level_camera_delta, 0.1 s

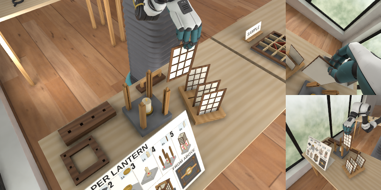R 128 421 540, 1 100 -2, 56 -3 -83, 0, tips 17 43 122, 22 58 124, 4 56 123, -10 41 66, -21 39 59. Base. Camera 833, -3 79 61, 100 3 0

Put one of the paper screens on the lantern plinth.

R451493466500492500500t501512495i499493497m501496498r500500499l500500500
